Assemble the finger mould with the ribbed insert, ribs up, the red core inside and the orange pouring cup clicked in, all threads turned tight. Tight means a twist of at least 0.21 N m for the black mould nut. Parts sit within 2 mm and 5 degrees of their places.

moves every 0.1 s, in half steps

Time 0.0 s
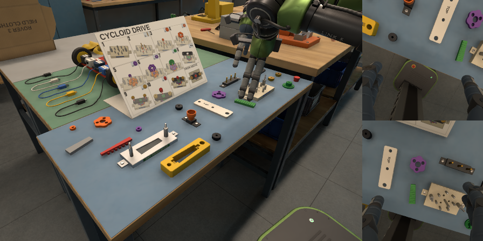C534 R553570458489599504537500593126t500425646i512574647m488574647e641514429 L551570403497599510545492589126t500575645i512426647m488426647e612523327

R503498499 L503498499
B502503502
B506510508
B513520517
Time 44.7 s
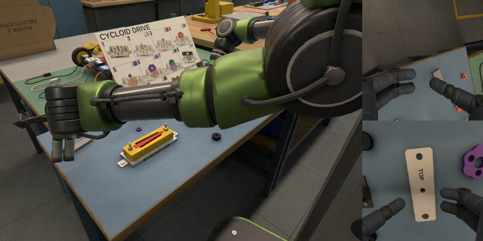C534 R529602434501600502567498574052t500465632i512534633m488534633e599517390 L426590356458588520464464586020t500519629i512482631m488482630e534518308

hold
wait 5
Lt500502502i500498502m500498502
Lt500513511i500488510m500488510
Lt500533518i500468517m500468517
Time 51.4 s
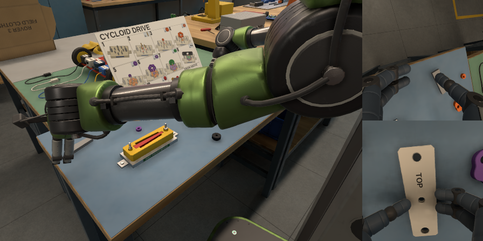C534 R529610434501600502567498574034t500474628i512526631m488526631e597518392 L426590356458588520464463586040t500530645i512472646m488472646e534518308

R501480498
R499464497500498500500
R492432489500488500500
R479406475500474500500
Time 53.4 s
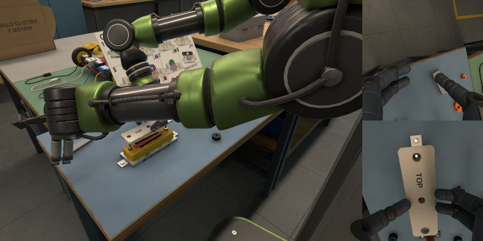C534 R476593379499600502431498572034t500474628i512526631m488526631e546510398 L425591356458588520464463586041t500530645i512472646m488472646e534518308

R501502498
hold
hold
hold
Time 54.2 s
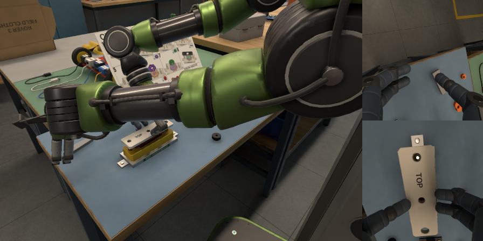C534 R476597379499600500430499571034t500474628i512526631m488526631e545509398 L426590356458588520464463586041t500530645i512472646m488472646e534518308

R502534501500500500500
R502526501
R503516499
hold
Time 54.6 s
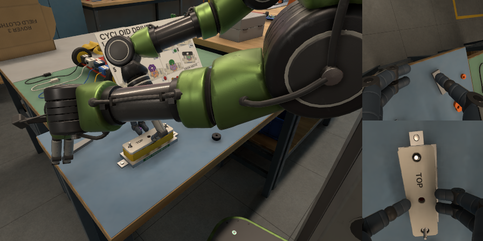C534 R476601379499600501430499572034t500474628i512526631m488526631e542508398 L425591356458588520464463586041t500530645i512472646m488472646e534518308

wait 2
Rt500510496i500491496m500491496 Lt500499500m500501500
Rt500503499i500497499m500497499 Lm500501500
Rt500499500i500501500m500501500 Lm500500501
Rt500498500i500502500m500502500 Lm500499500
Rt500496500i500504500m500504500
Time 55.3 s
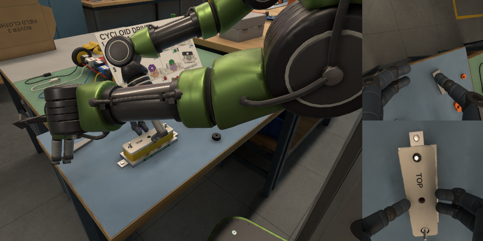C534 R476601379499600500430499572037t500473628i512527631m488527631e542508398 L426591356458588520464463586040t500529645i512472646m488472647e534518308

R502500501t500495500i500505500m500505500
Rt500494502i500506501m500506501
Ri500504501m500504501
Rt500497502 Lm500501500
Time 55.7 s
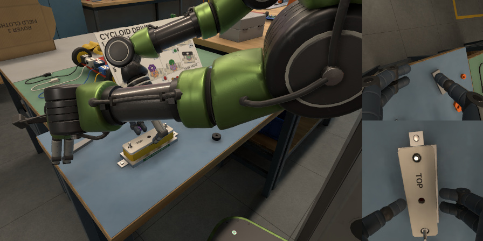C534 R476601379499600501430499572049t500467630i512533632m488533632e541507398 L425591356458588520464463586040t500529645i512472646m488472646e534518308

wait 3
R504496502
R504482502
R504464502
R506436505499504506500
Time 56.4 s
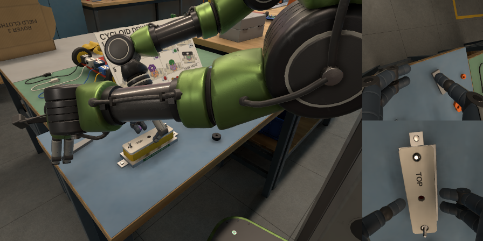C534 R476599379499600500430499571049t500466631i512533632m488533632e543508398 L425591356458588520464463586039t500529645i512472646m488472646e534518308

R514412516499506515500 L505498503
R533404540497514528500 L512498511
R550406565496522541500 L523498521
R571428592495534549500 L542500545498504499500
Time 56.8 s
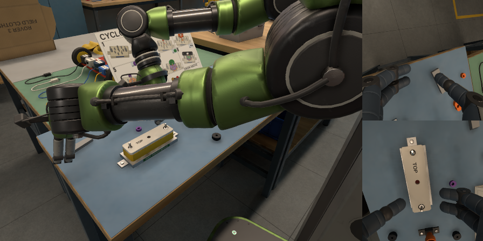C534 R479585384487599500435491576049t500466631i512533632m488533632e561515401 L427591357458588520464463586039t500529645i512472646m488472646e535518308

R584450612492544554500 L565502570496510498500
R592472625488550553500 L586504595496522498500
R594488631487552550500 L596506609498532499500
R593496633491552538500 L602506615503542499500
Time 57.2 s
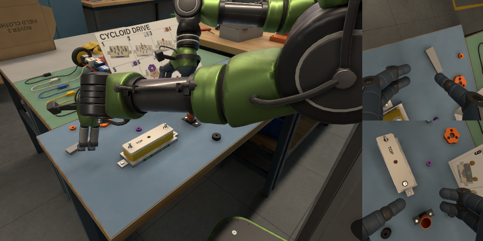C534 R492579403459591502461481590050t500466631i512533632m488533632e593519401 L439591371460589522472465590039t500529645i512472646m488472646e537518304

R591498632494554524500 L604508616509548500500
R588498630500554509500 L604508616512552502500
R587500632504556497500 L604508616512552504500
R585502631506558489500 L603506618504550502500
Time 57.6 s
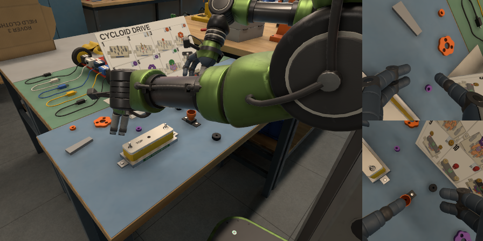C534 R507578424453587513491480598050t500466631i512533632m488533632e606516391 L456593389467587536497461592039t500529645i512472646m488472646e535518301

R587502632507560486500 L604506620496550500500
R587502632507558486500 L605504623480548494500
R589500632509556491500 L604504625465548489500
R586500629506546497500 L604504625450546483500
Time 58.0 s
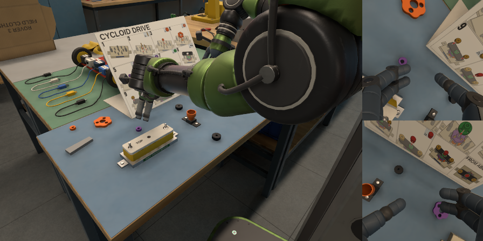C534 R521579445465589529520477595050t500466631i512533632m488533632e603515384 L474594409479591536522469592039t500529645i512472646m488472646e527519306

R584502623506536501500 L601506626439544479500
R569502604504524500500 L598510619438538476500
R553502580 L591514611443528479500
R533500549 L572518586458518485500
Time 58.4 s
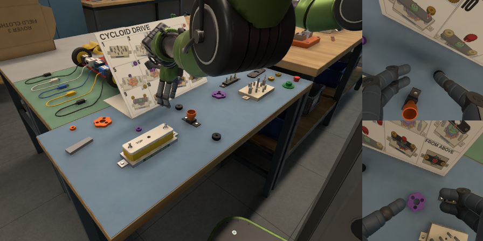C534 R533579463470588536535475590050t500466631i512533632m488533632e596516383 L490596428494600507541496591039t500529645i512472646m488472646e516516330

L550522556476508490500
L529520527489504494500
hold
hold
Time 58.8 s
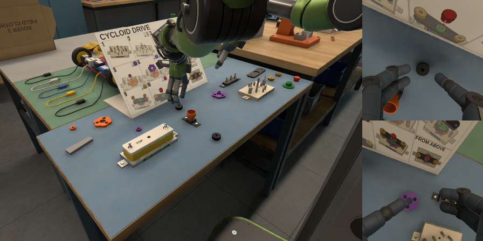C534 R536579466471588537536475590050t500466631i512533632m488533632e595516383 L497600435498600496545505589039t500529645i512472646m488472646e514512344

hold
hold
hold
hold
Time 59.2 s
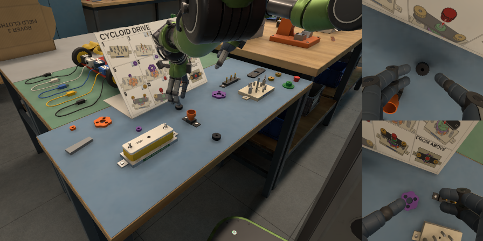C534 R535579466471588537536475590050t500466631i512533632m488533632e595517383 L497600435498600496545504589039t500529645i512472646m488472646e514512344

L501506498
L501514498
L501526498
L501534498
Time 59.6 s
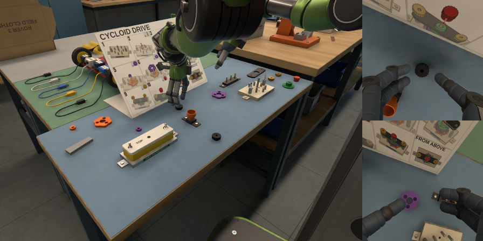C534 R536579466471588537536475590050t500466631i512533632m488533632e595517383 L497602435498600496545504589039t500529645i512472646m488472646e513512345

L499534497
L501528498
hold
L502508496
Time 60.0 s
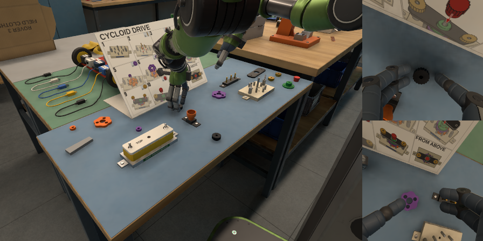C534 R535579466471588537536475590050t500466631i512533632m488533632e595517383 L497607435498600496545504589039t500529645i512472646m488472646e513510348

hold
Lt500501500
hold
hold
Lt500496500i500504500m500505500
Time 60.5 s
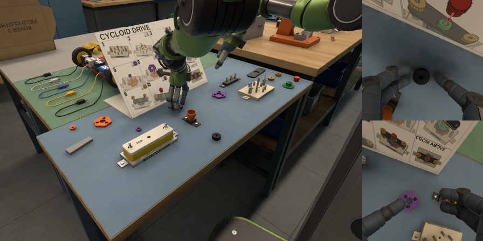C534 R535579466471588537536475590050t500466631i512533632m488533632e595517383 L497607435498600496545504589039t500529645i512472646m488472646e513510348

hold
L501500498499500502500m500505500
Lt500496500i500504500m500505500
Lt500496500i500504500m500505500
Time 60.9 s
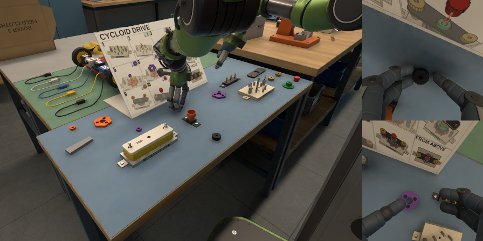C534 R536579466471588537536475590050t500466631i512533632m488533632e595517383 L497607435498600496545504589030t500525645i512477646m488479646e513510348

L500500496t500496500m500505500
Lt500496500i500504500m500505500
Lt500496500i500504500m500505500
Lt500496500m500505500
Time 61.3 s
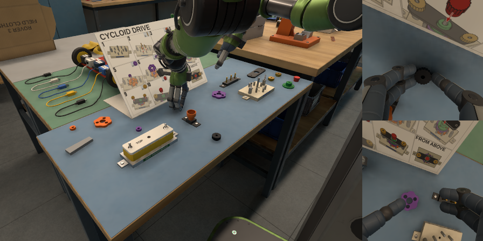C534 R536579466471588537536475590050t500466631i512533632m488533632e595517383 L497607435498600496545504589023t500522645i512482646m488484647e513510348

Lt500498500i500504500m500502500
Lt500501500i500504501m500499500
Lm500499500
Lt500496499i500501500m500504499
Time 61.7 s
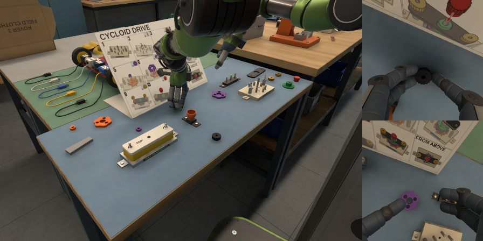C534 R535579466471588537536475590050t500466631i512533632m488533632e595517383 L497607435498600496545505589022t500523645i512484647m488484647e513510348

Lt500491498i500504498m500508498
Lt500486495i500507496m500511496
Lt500486495i500508496
Li500509496m500510496
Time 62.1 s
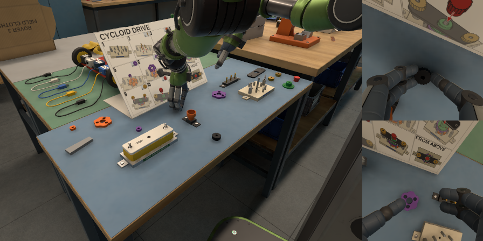C534 R536579466471588537536475590050t500466631i512533632m488533632e595517383 L497607435498600496545505589018t500520645i512484646m488485647e513510348

Li500509497m500511496
Lt500488496
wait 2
L501484498
L501466498
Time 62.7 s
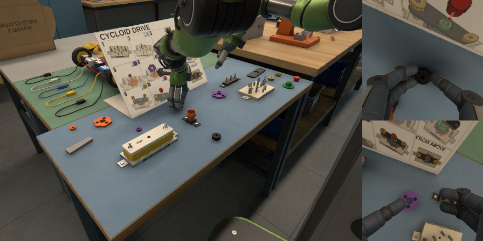C534 R535579466471588537536475590050t500466631i512533632m488533632e595517383 L497606435498600496545505589018t500520645i512484646m488485647e513511348

L501434498
L501412498
L501412498
L501430498
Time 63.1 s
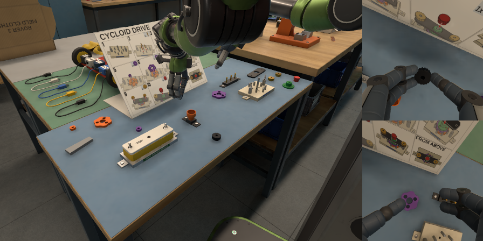C534 R536579466471588537536475590050t500466631i512533632m488533632e595517383 L497594435497600496545504589018t500520645i512484646m488485647e514513342

L501456498
hold
hold
hold
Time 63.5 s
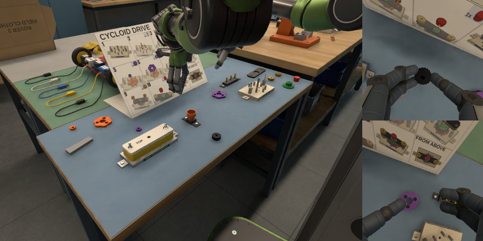C534 R535579466471588537536475590050t500466631i512533632m488533632e595517383 L497590435498600496545505589018t500520645i512484646m488485647e515513341

hold
B496501500
B484503500
B469506500
B455509500
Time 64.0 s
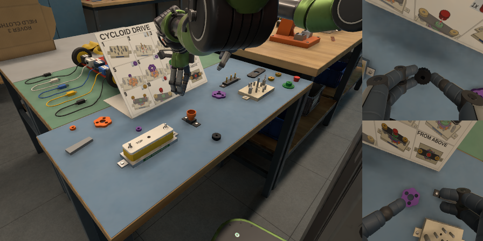C534 R539580463472589536536475590050t500466631i512533632m488533632e599516379 L500591432498600495545505589018t500520645i512484646m488485647e519514336

R511492488501500503500 B448511500
B447511499
L500498496 B454509499
B467506500
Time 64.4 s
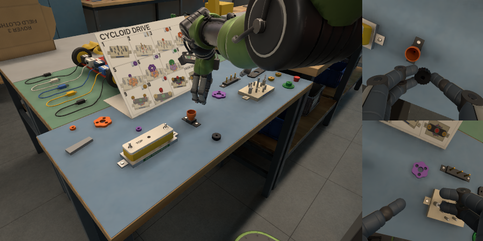C534 R557578444470588537536475590050t500466631i512533632m488533632e614516363 L518589414497600496545504589018t500520645i512484646m488485647e534514321

B484503500
hold
hold
hold
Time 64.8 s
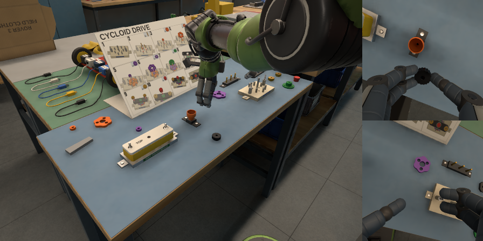C534 R558579443471588536536475590050t500466631i512533632m488533632e617517361 L519590413498600496545505589018t500520645i512484646m488485647e537513319

hold
hold
hold
hold
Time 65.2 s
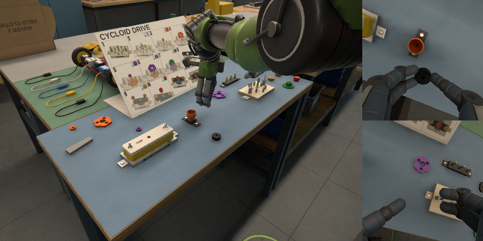C534 R558579443470588537536475590050t500466631i512533632m488533632e617516360 L520590412497600496545505589018t500520645i512484646m488485647e537514318

hold
hold
hold
hold
